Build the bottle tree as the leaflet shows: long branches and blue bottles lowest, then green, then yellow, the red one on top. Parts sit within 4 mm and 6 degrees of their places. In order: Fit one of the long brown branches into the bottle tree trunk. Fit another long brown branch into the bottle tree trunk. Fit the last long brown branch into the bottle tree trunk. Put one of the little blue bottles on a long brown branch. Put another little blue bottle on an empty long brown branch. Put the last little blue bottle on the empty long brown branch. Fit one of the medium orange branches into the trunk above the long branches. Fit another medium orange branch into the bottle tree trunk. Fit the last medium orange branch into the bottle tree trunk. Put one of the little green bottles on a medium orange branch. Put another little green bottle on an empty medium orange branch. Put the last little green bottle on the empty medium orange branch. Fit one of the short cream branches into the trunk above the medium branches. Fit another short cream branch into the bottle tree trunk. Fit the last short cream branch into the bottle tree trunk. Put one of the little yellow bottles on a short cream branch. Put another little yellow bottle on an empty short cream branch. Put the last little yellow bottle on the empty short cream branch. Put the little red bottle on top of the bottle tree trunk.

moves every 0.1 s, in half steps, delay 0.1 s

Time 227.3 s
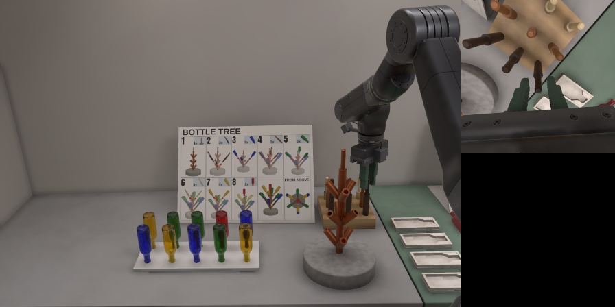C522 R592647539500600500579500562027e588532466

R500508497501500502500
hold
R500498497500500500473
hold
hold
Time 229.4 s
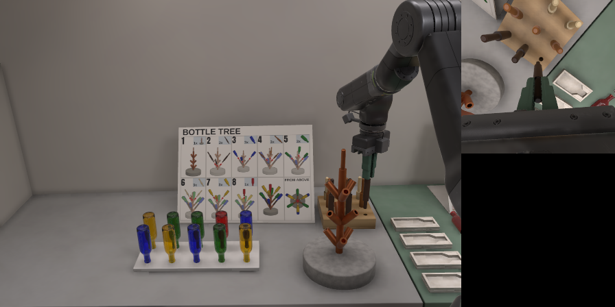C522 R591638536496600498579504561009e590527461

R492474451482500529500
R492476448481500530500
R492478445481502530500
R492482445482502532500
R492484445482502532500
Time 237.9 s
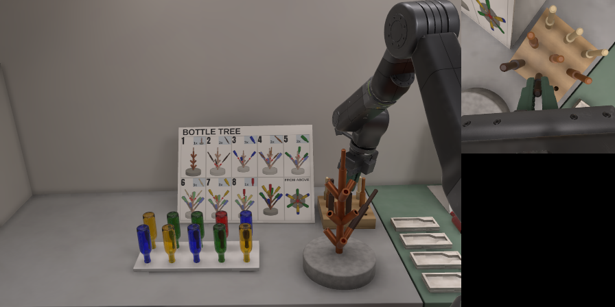C522 R578649540484597520579500561009e586528461

R500450497
R500470497
R499488498
hold
hold
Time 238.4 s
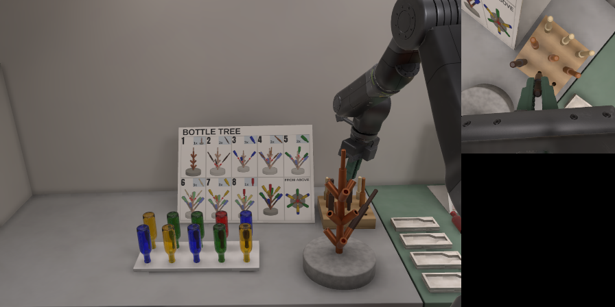C522 R579640540484597520579500561009e587524457

hold
hold
R500496497
hold
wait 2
R487482487499500496500
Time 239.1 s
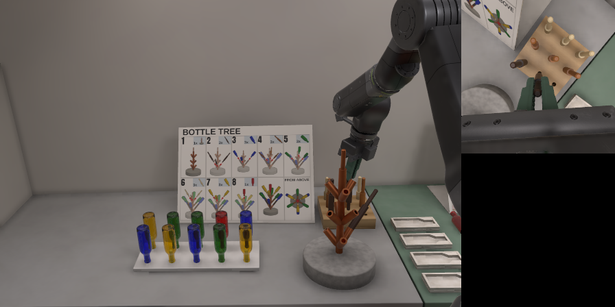C522 R578640540484597520579500561009e587524457

R472464477497500492500
R453452463491500482500
R441452454486500473500
R432456449483502468500
R431462447483502468500
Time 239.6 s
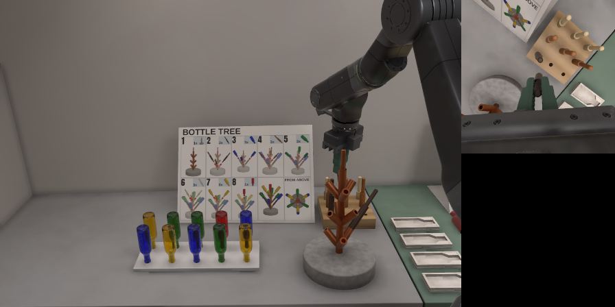C522 R568630532499599513579493561009e581520450

R428470447483500468500
R427478443483500468500
R426486441483502468500
R426494441481502469500
R426504441481502469500
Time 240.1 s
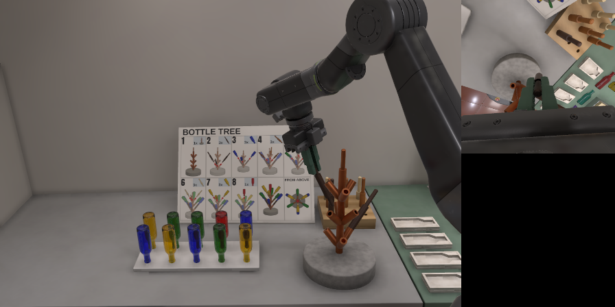C522 R548624518529596497575479562009e565523445

R430512443482502471500
R445520452487500480500
R464522464493500491500
R484514480
hold
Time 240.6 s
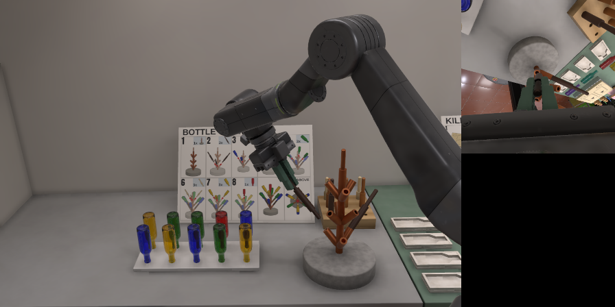C522 R533629506546587486571473565009e549532446

hold
hold
R500498500
R502500499500500500504
R508510494
R515520490
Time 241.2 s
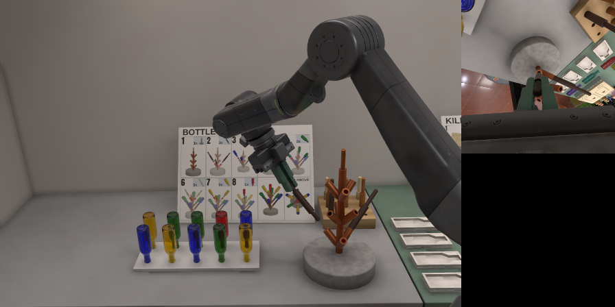C522 R533629505546588486571473565009e549532446

R519524488500502500500
R519522488
R515518490
R514514492
R517518489
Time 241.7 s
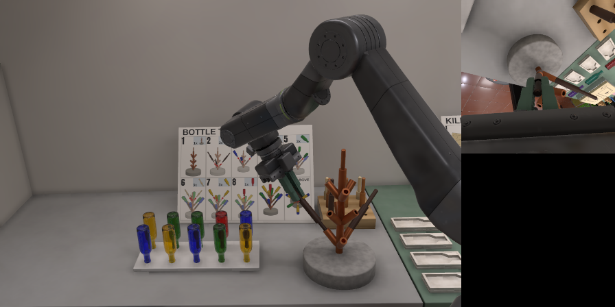C522 R537635503546587485572473564010e549532446

R519520488
R517518489
R514514492
hold
hold
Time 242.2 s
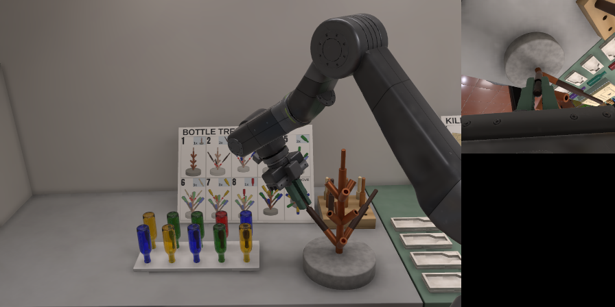C522 R541640501546588485572473564010e550532446

R502498499
hold
hold
hold
R500498497500500500518
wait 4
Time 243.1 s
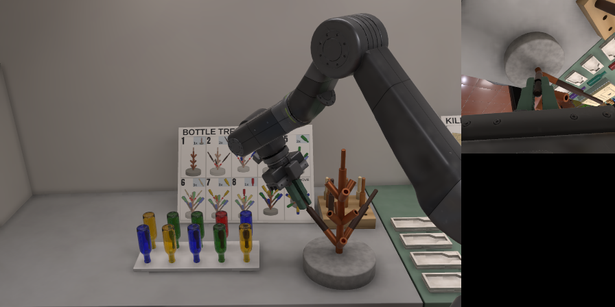C522 R541640501546588485572473564010e550532446

hold
R500498500
R491482502
R481458505
R475444507
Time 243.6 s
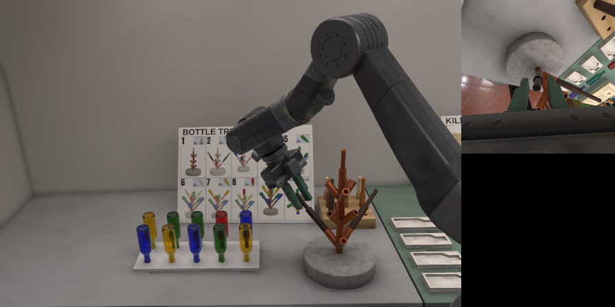C522 R540637502546588485572473564028e550532446

R476442511
R491450525501494507500
R512458539498488517500
R527468545497484525500
R530478545498480530500
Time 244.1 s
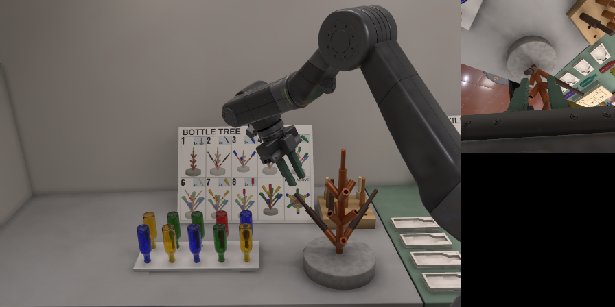C522 R538624508539591487570480568028e553528445

R530484542499478531500
R532488541500478533500
R535492541500478533500
R539498540502476532500
R540502538505476532500
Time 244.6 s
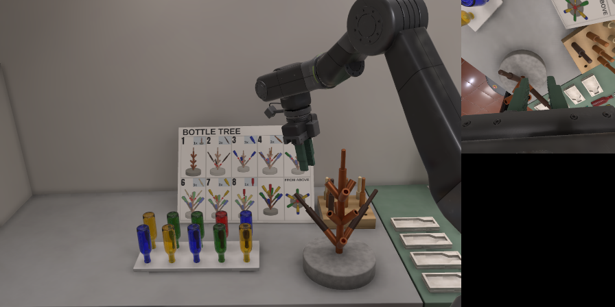C522 R546621520513599491558500582028e566523447

R538504536505476532500
R540508535507476532500
R540512532509476531500
R541516529509478531500
R539518528511478530500
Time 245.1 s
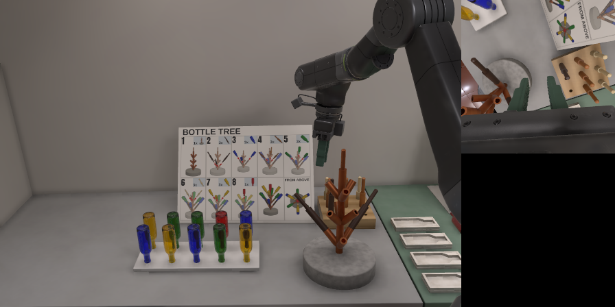C522 R557624530485599497537508593028e578522451

R541522526513478530500
R538524523513476530500
R539528520515478529500
R538530519517480528500
R535532516513484523500
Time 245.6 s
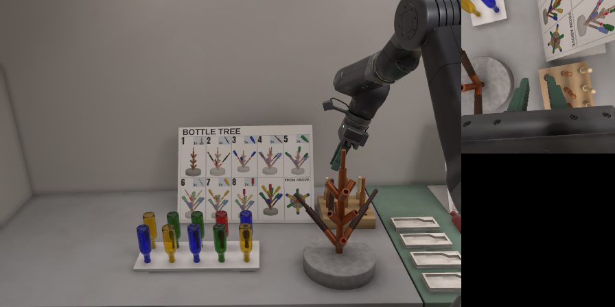C522 R568631538459591503515504599028e589524457

R533534513508488514500
R519524505505494506500
R507508499
hold
hold
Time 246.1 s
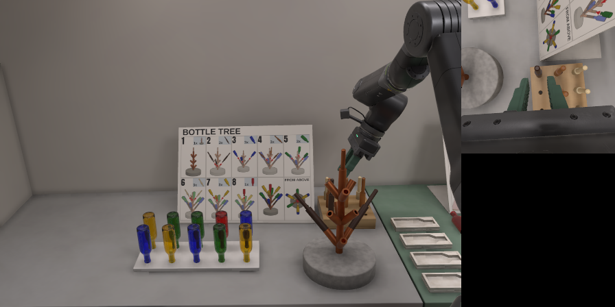C522 R573637540450587504508499600028e596529463

R490516497
R479534499498500501500
R472544499
R473544501
R474542500
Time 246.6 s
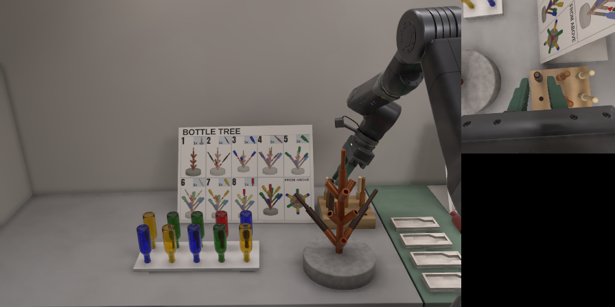C522 R569644541450587503508501600028e594532466

R479534499
R488518497
hold
R500498497
R500498497500500500472
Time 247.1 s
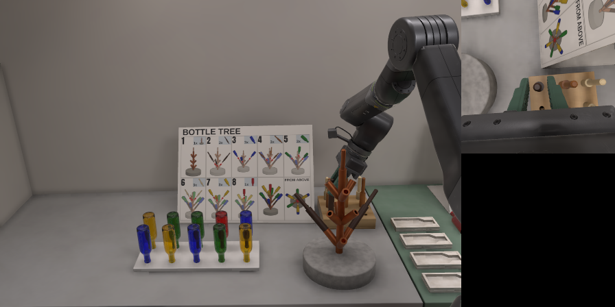C522 R565650541450586504508500600028e591536469

hold
hold
hold
hold
hold
R500494497
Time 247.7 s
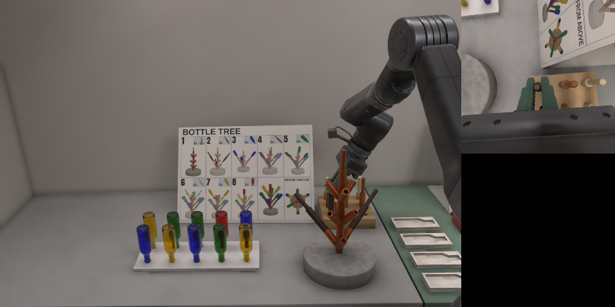C522 R565651541450587503508500600009e591536469

R500478497
R500458497
R499448498
R499450498
R500468497
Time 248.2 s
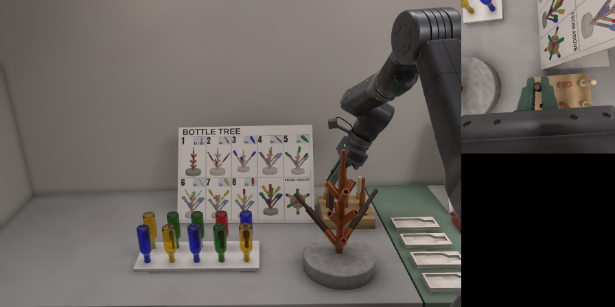C522 R565642541450587503508500600009e591533466

hold
hold
hold
R503472495503498500500
R507442489506496498500
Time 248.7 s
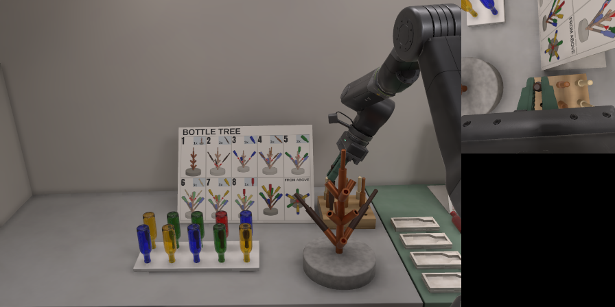C522 R565640541450586503507500600009e592531465

R517418474511486494500
R526412459515478490500
R533416449520472490500
R536424439519470488500
R537434433519468488500
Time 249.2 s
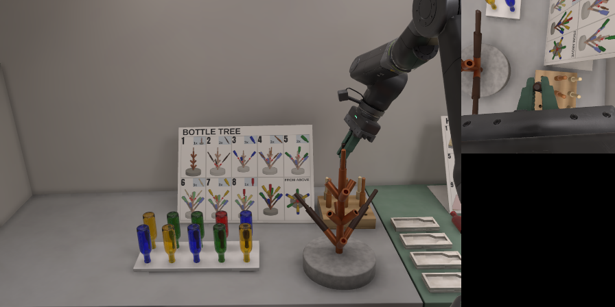C522 R571619532455589507490487599009e594518450

R536440429520468487500
R534446423519468485500
R530452415517468486500
R527460411517468486500
R524468407516468485500
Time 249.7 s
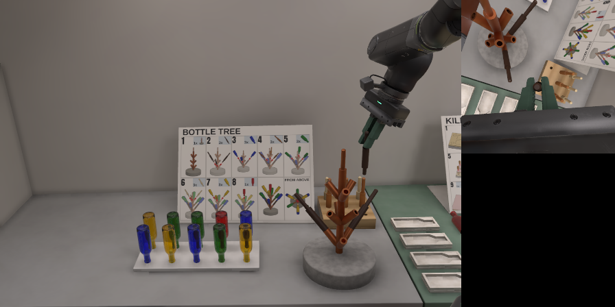C522 R580604512463592511459473587009e598505427

R516478404515468483500
R509488401513468485500
R499498402513466485500
R490508403513466485500
R481520408513466485500
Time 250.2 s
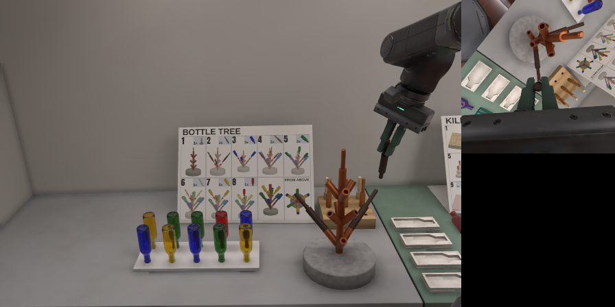C522 R583601486473595515431470566009e600498400

R472532413513466485500
R464542422510466484500
R456550430510468484500
R450558443510468484500
R446564451510466484500
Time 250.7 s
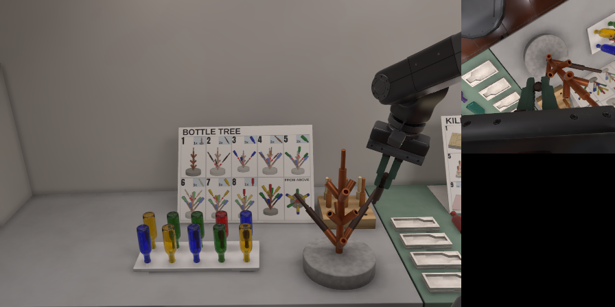C522 R574611465482597519411476538009e604498384

R442574464508468484500
R442578477506474488500
R454570493504482492500
R472554507
R487530510500498500500
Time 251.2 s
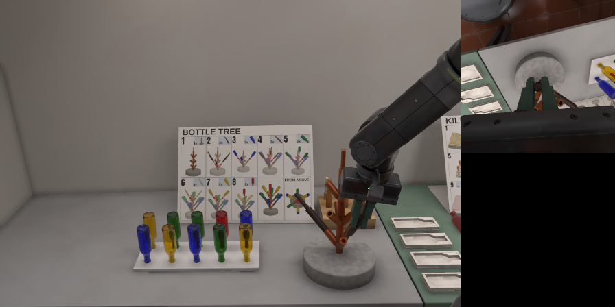C522 R561630458489597522402486515009e594498396

R497510505
hold
hold
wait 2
R500500503
hold
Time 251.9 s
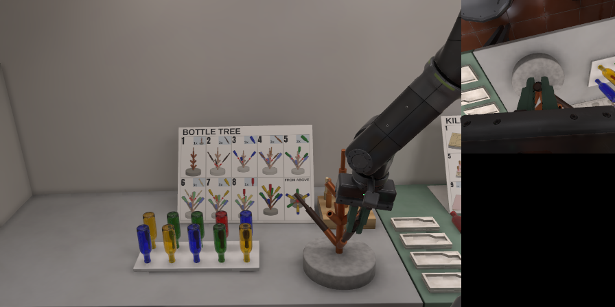C522 R560633459489597521402486515009e589499401

hold
hold
R502508506500500500504
R504514512
R504516515
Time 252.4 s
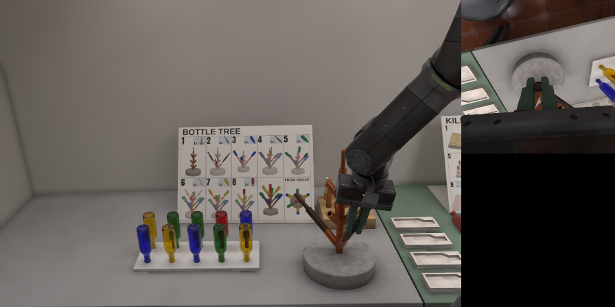C522 R560633460489597521402486515009e588500402

R501514514502500499500
R501518517
R500522520
R499520518
R500514513
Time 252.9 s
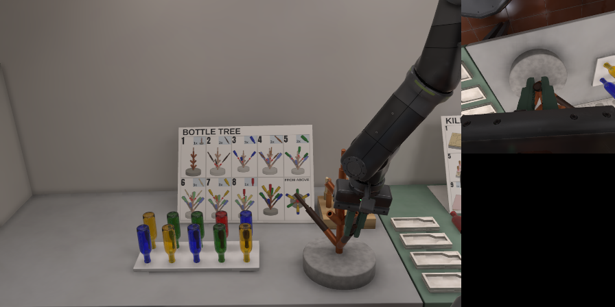C522 R560638465489597522402486515010e583502410

R502506506
hold
hold
R500500500500500500500
hold
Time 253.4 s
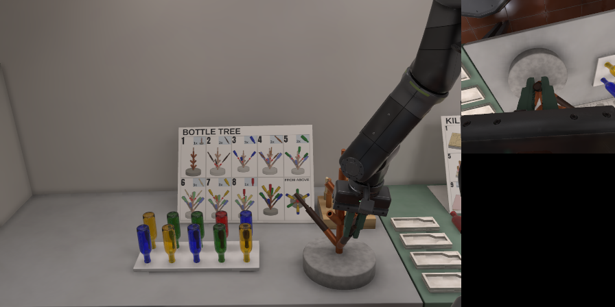C522 R560640466489597522402486515010e582502412

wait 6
R500500500500500500518
hold
hold
hold
hold
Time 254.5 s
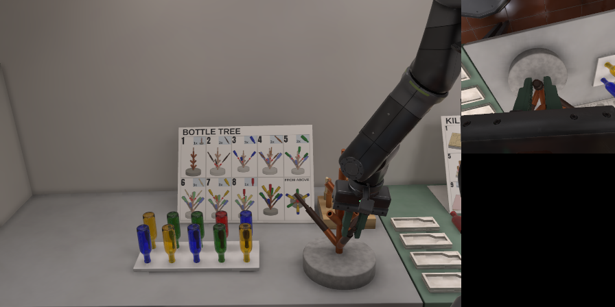C522 R560640466489597521402486515027e582502412

R503484495
R505460491
R505440486
R500434487500502500500
R478440497498506501500
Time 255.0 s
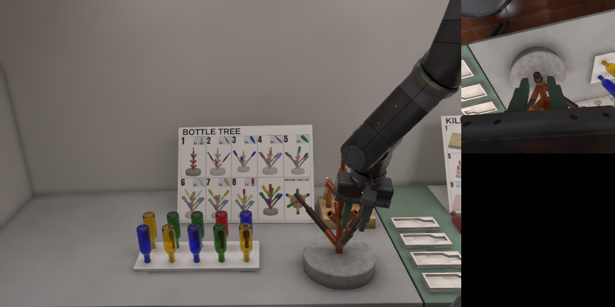C522 R561633465489597521402486515028e588500404

R446448509498510504500
R420458522496520508500
R411464526494528515522
R410474527491532517500
R409480526491534517500
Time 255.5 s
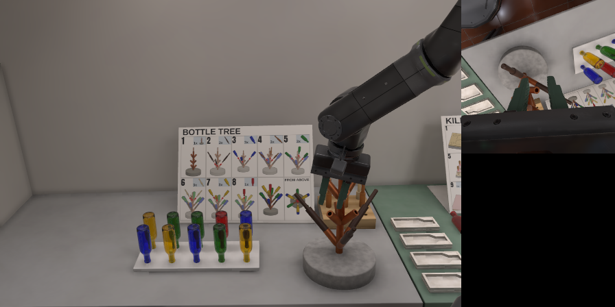C522 R546619468486597520406481529028e590499399

R409488526491536517500
R410492527491534517500
R411496529491534517500
R408500529491534517500
R410506527488534517500
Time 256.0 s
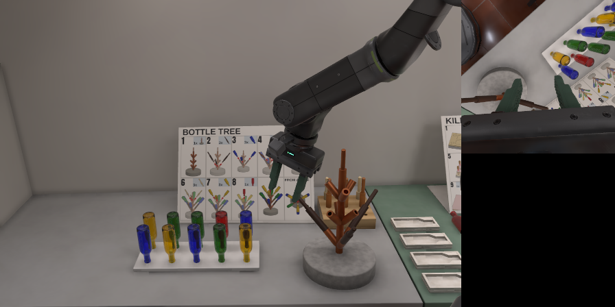C522 R521616475477596518424471559050e579502407

R411510529488534517500
R411512529488534517500
R411516526487532515500
R414518527485532517500
R415522528485534517500
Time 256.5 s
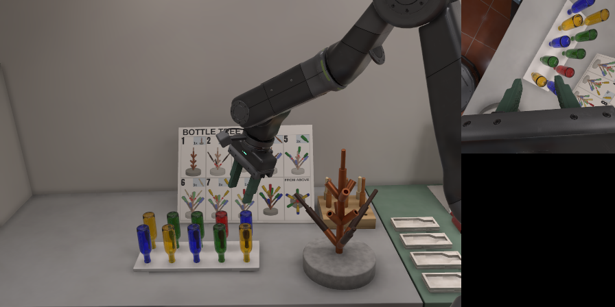C522 R499619482470594515449470580050e564509417

R415524528484534515500
R416526525484532515500
R416530525484532515500
R417532527484532515500
R420534527484532515500
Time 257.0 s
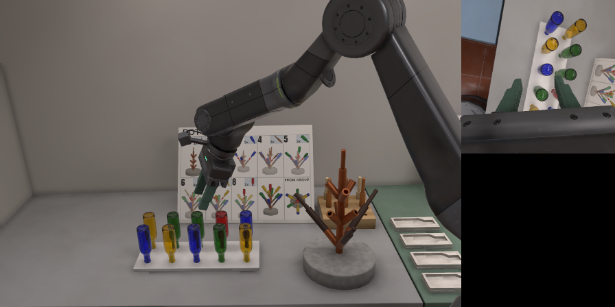C522 R473627490460591512483480597050e548521427

R421536526481532515500
R420542527481530515500
R417548530483528514500
R424546526487520510500
R441538518494510505500
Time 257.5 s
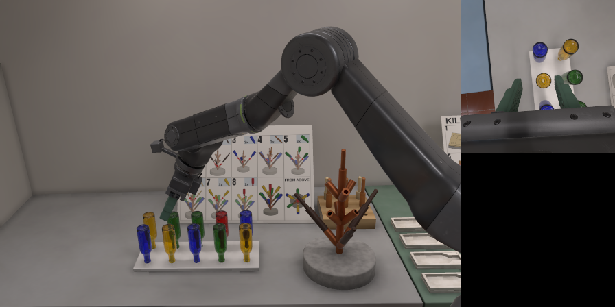C522 R453637497453588509510495599050e534538435

R466522511
R488508504
hold
hold
hold
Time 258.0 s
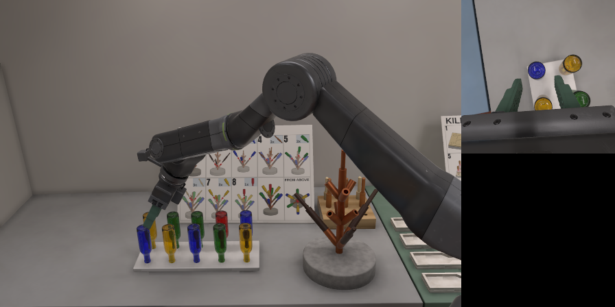C522 R442644501451587509517500598050e528546438

hold
hold
R504496499
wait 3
R492516499
R482536499
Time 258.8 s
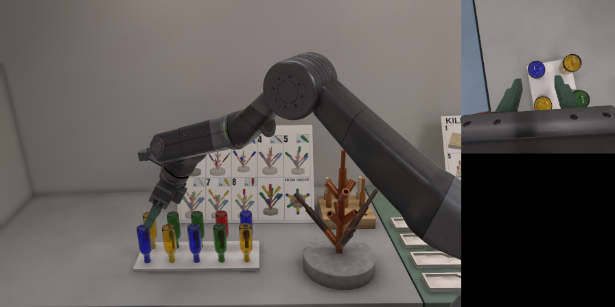C522 R442644501451587509517500598050e528546438

R474548500
R474548503
R475544504
R480538503
R488522501498500501500
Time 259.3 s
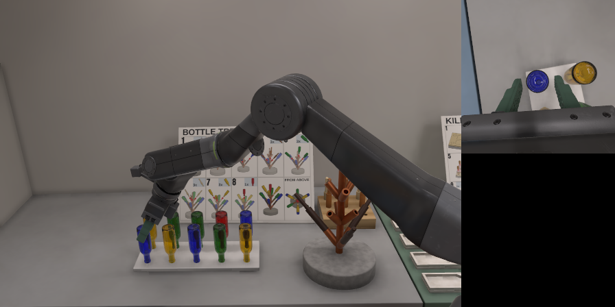C522 R436655502451587509517500599050e522557440

hold
hold
R502496499500500500460
R502498499500500500460
R502498499500500500460
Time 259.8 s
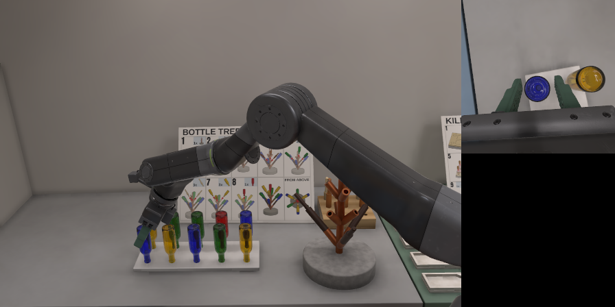C522 R434658502451587508517501599050e521560441

hold
R503498500500500500467
hold
R502494499
R502474499
R502450499
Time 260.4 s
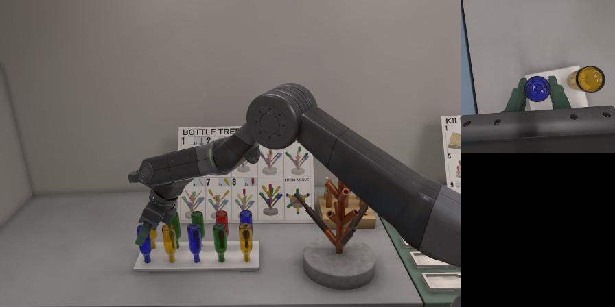C522 R434658502451587508517501599032e521560441

R502438499
R502442499
R502464499
R503484500
hold
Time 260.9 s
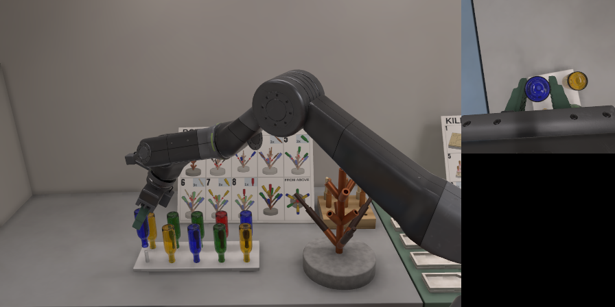C522 R434646502451587508517501599032e523553439

hold
R503472495499502498500
R509444488499502496500
R530420477493502488500
R551414468488502481500
